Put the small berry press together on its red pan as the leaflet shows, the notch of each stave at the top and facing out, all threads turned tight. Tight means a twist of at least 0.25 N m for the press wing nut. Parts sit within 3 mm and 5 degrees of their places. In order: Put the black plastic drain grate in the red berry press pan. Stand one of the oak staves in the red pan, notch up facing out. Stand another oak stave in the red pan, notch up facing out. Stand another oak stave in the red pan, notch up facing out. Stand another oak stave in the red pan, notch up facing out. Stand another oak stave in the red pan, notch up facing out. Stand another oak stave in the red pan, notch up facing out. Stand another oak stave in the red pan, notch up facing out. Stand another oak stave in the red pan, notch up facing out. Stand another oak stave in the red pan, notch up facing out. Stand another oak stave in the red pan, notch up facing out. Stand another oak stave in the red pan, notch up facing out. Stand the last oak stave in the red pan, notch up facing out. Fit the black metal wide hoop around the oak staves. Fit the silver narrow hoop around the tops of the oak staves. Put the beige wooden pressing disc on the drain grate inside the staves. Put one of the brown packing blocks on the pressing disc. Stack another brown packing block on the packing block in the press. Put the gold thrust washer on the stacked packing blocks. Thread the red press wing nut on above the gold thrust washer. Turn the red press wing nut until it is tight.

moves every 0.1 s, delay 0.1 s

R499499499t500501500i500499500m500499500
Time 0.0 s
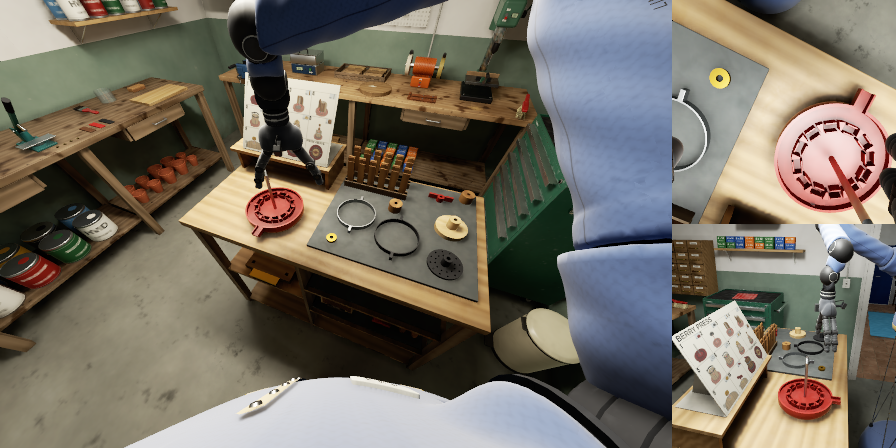C550 R462602384500600500400500498152t500408677i515590678m485590678e563484358 E499549

R508497497t500509500i500491500m500491500
R521495493501501500500t500512500i500488500m500488500
R539493488502502500500t500511499i500489499m500489499
R553491484503502500500t500508499i500490499m500490499e553493488
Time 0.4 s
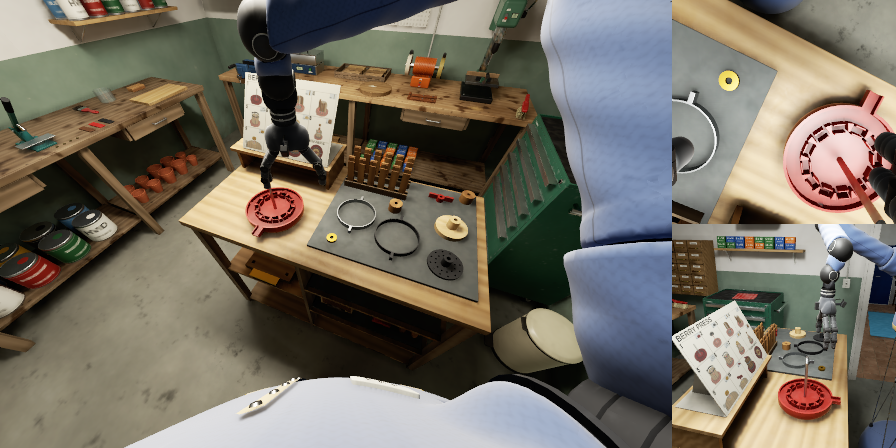C550 R468601383500600501400500499138t500419677i515580679m485580679e568484357 E499549

R561489482504503500500t500506500i500489500m500489500e560490482
R563489481504504499500t500506500i500488500m500488500e561491479
R563489482504504499500t500506500i500488500m500488500e561494476
R562489482504504499500t500507500i500488500m500488500e562496473
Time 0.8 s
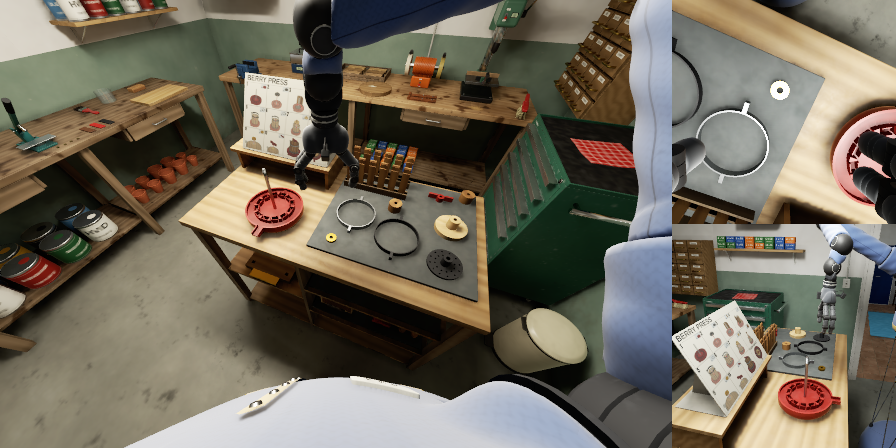C550 R494597376500600507400500504116t500427677i515566678m485566678e592479350 E499549

R563489482504504499500t500508500i500488500m500488500e562497469
R564489482504504499500t500509500i500488500m500488500e560500466
R563489482504503498500t500509500i500488500m500488500e560502463
R561489482503503498500t500509500i500488500m500488500e558505461
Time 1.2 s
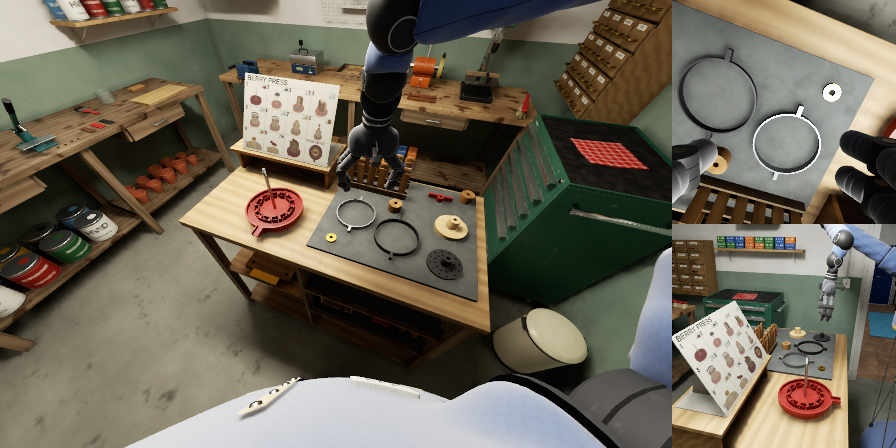C550 R525592368501599515400499510089t500438677i515550678m485550678e625478332 E499549

R552491484502502498500t500509500i500488500m500488500e546498461
R538493489501501499500t500510500i500488500m500488500e531489464
R521495493500501499500t500510500i500495500m500495500e517491477
R507497497t500512500i500495500m500495500
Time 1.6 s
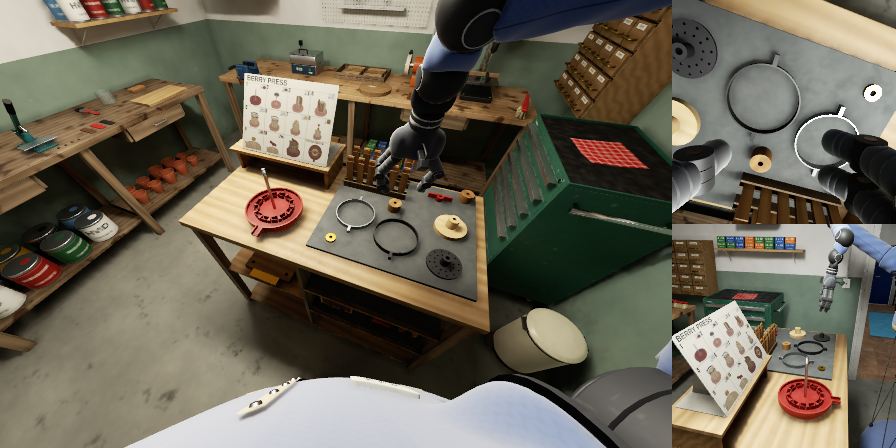C549 R541590363501598518401499512066t500448677i515537678m485537678e638476320 E499549

Rt500512500i500497500m500497500
R499499500t500512500
Rt500507499i500492499m500492499
Rt500503500i500499500m500499500
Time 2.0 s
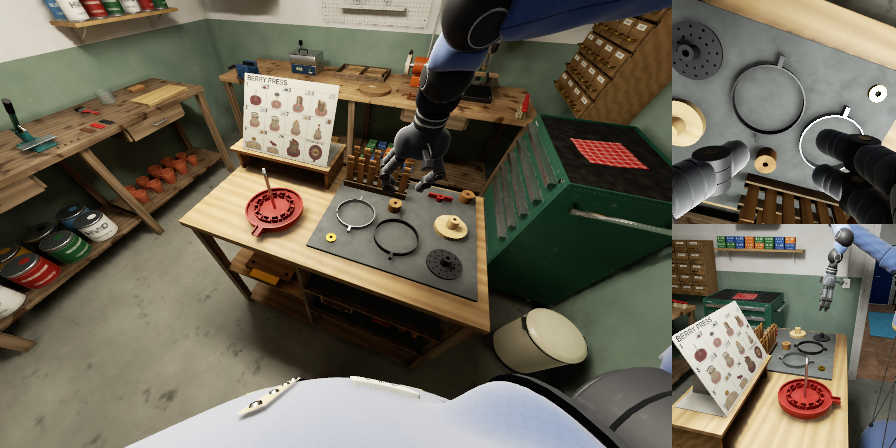C550 R543590363502599517401500512047t500464677i515533678m485533678e640475318 E499549

R499498498t500501500
R498497497
Rt500501500
hold
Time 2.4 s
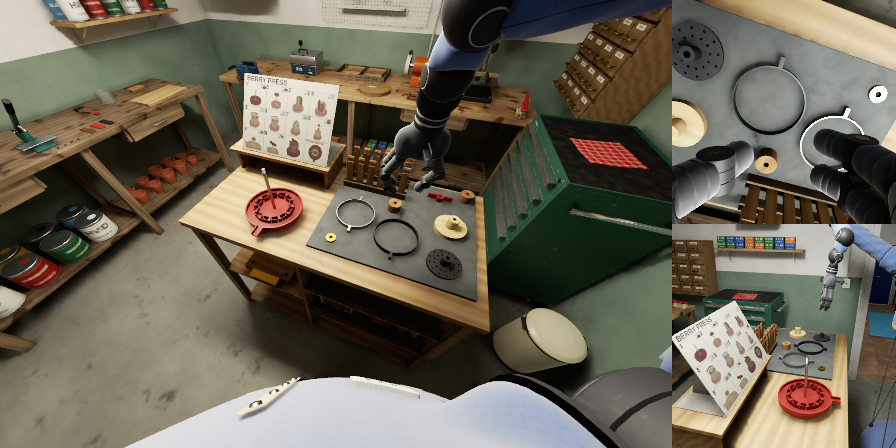C549 R543590363502598517401500512046t500465677i515533678m485533678e640475318 E499549

hold
R499498499 B501501500
B503506497
B507515493
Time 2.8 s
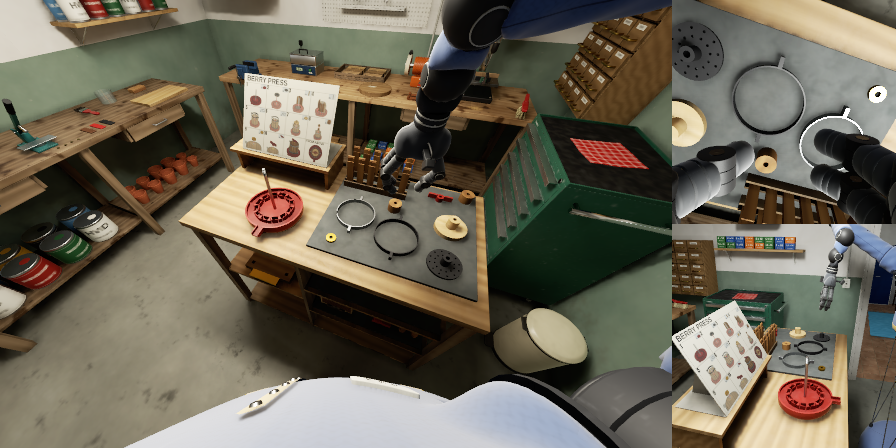C549 R543589363502598517401500512045t500465677i515533678m485533678e640475318 E499549

B511524489
B515533486
B519541482
R498499499 B523548478
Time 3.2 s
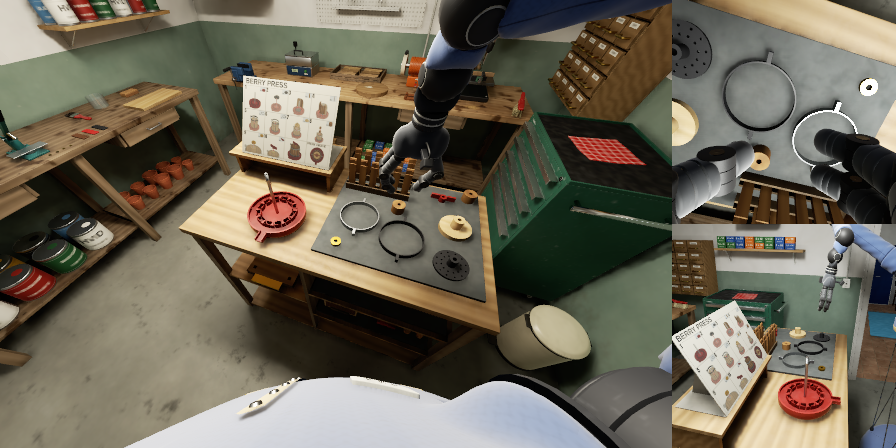C549 R542589363502599517401500512045t500465677i515533678m485533678e639475319 E499549

B526554476
B528558474
B529560473
B530562473
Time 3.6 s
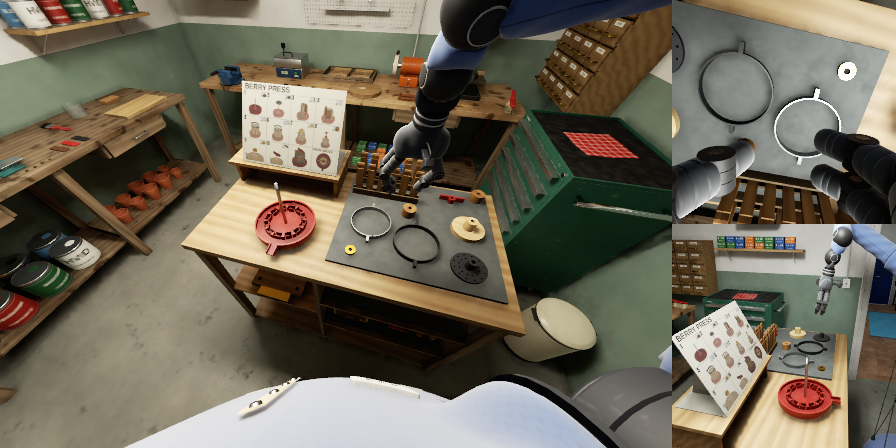C549 R542589363502599517401500512045t500465677i515533678m485533678e639475318 E499549

B530562473
B529561473
B527557475
B525552477
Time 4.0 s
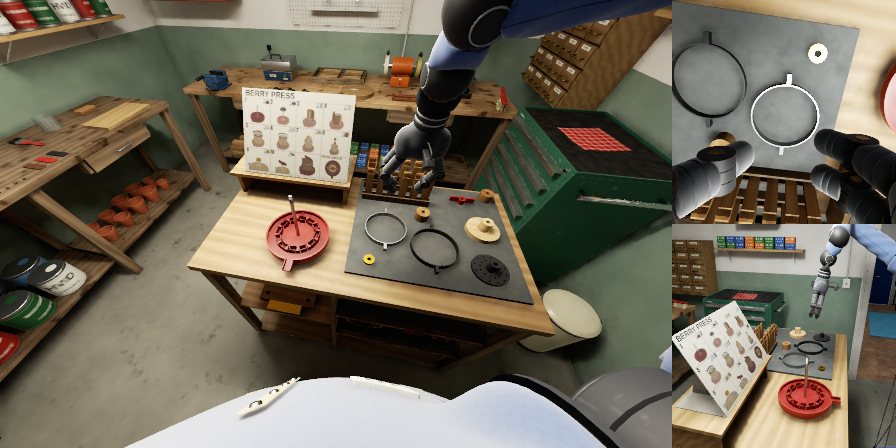C549 R543589363502599517401500512045t500465677i515533678m485533678e642475318 E499549

B522547479
B518539483
B515531486
B511522490
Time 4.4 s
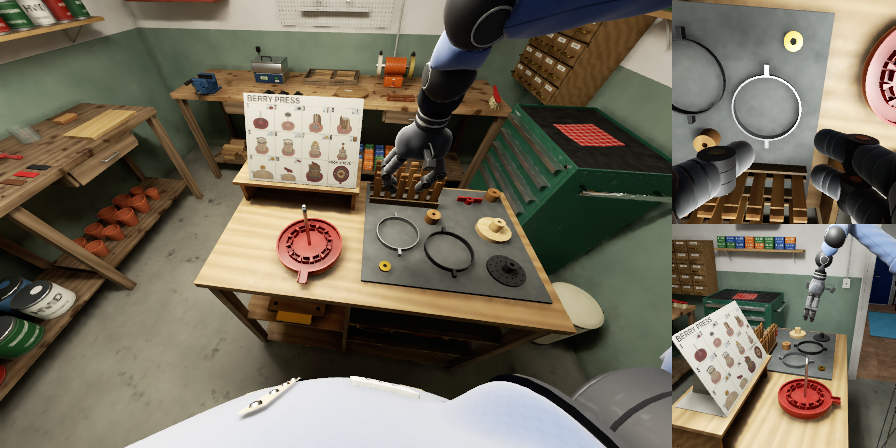C550 R543589362502599517401500512045t500465677i515533678m485533678e642475317 E499549

B506512495
hold
hold
hold
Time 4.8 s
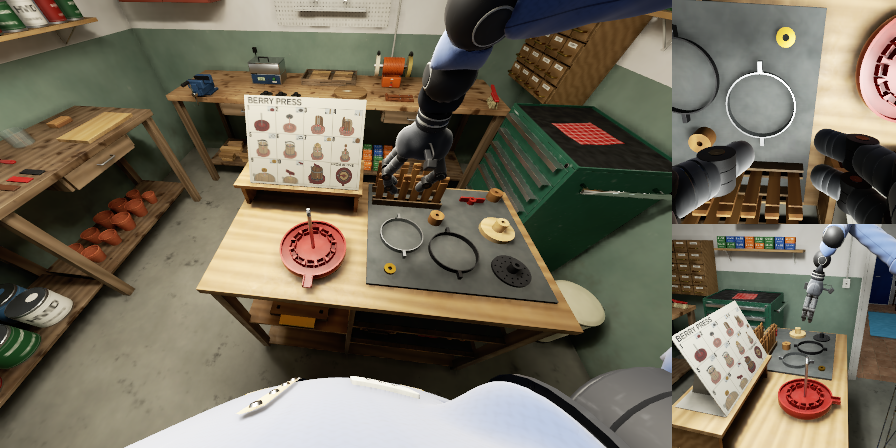C549 R543589362502599517401500512045t500465677i515533678m485533678e641475317 E499549

hold
hold
R498499499 E495500
E479501
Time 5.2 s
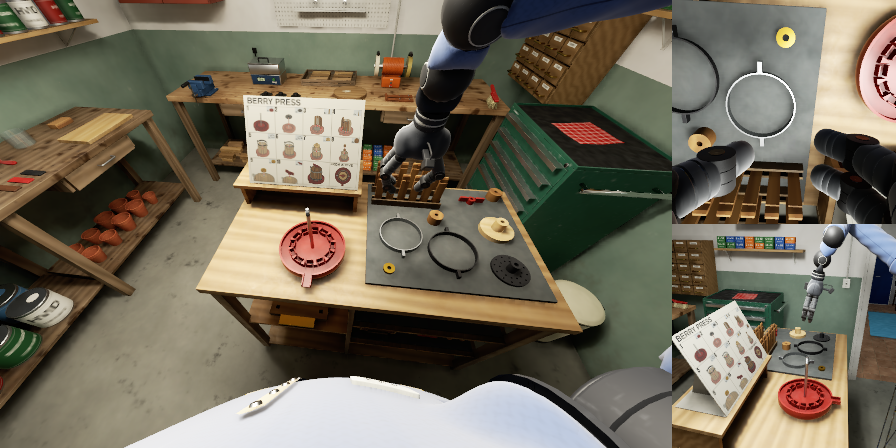C549 R542589363502599517401500512045t500465677i515533678m485533678e640475318 E499549

E464502
E460503
hold
hold
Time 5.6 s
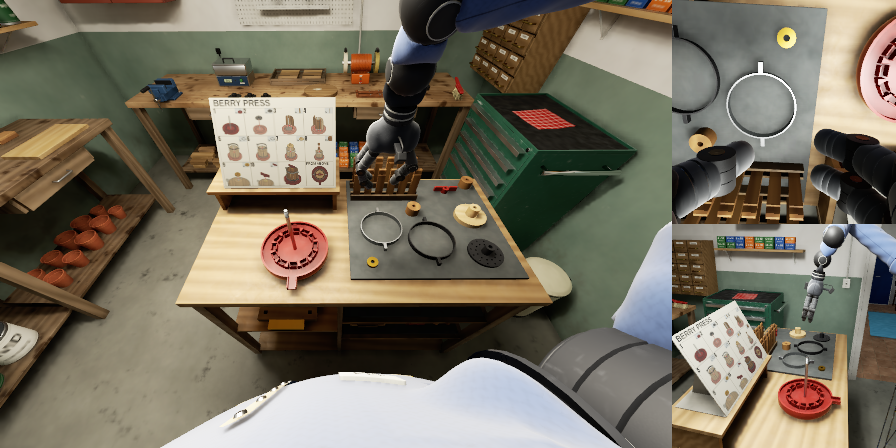C550 R523589368499599517400500498045t500465677i515533678m485533678e625475338 E491550

hold
hold
hold
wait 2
R512505498
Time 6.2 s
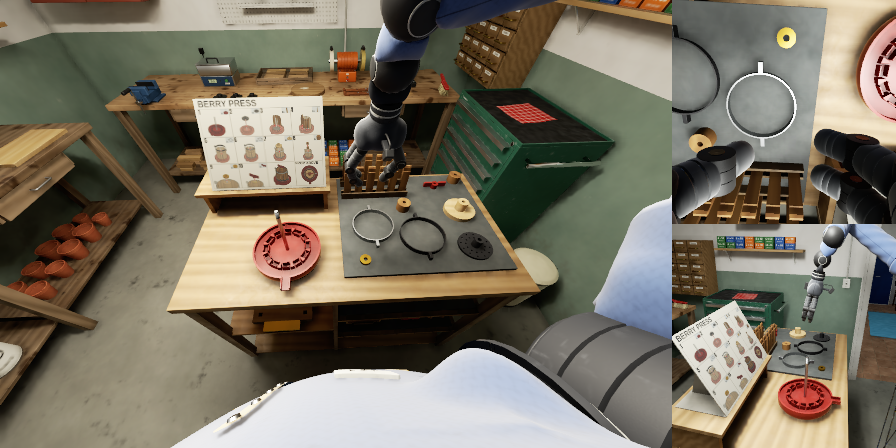C550 R520589368499599517400500496045t500465677i515533678m485533678e623475340 E490550

R526511496501499501500e533517487
R535515495503498503500e546521477
R537516495505497505500e555529470
R537517494506497506500e560540467
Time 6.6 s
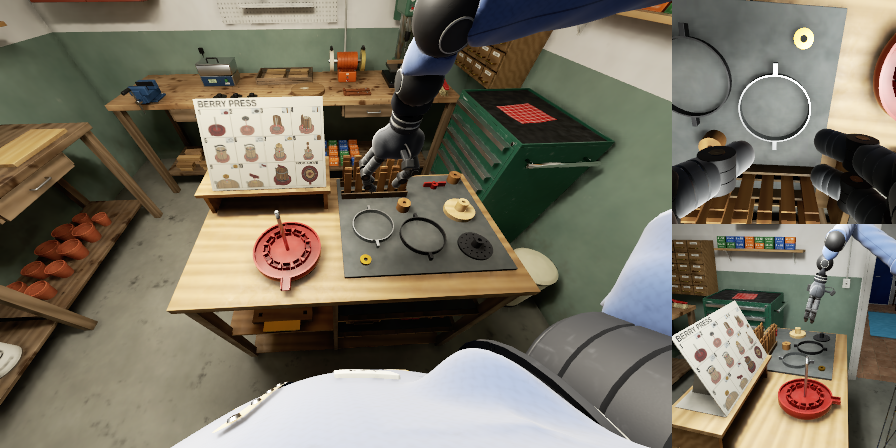C550 R532595367496598520400497494045t500465677i515533678m485533678e635480334 E490550

R535515495507498506500e559544464
R532514495506498506500e554546462
R530513495506498505500
R530513496506498505500
